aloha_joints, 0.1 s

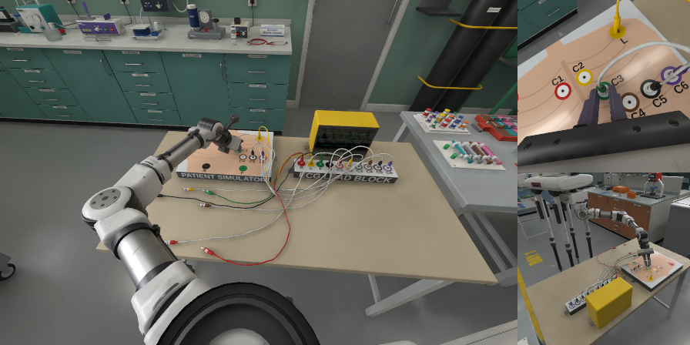R joints -42 81 94 80 -83 -48 0, 931 -75 885, 46 -39 -80, -62 -78 2, 17. Torso joints 678. Base. Camera 248 -18 1469, 66 -15 -74, -22 -98 0
[-0.728, 1.419, 1.637, 1.398, -1.451, -0.839, -0.007, 0.15, 0.678, 0.000, 0.000, 0.000]

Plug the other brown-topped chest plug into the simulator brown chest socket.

[-0.771, 1.461, 1.609, 1.456, -1.489, -0.911, 0.009, 0.15, 0.678, 0.000, 0.000, 0.000]
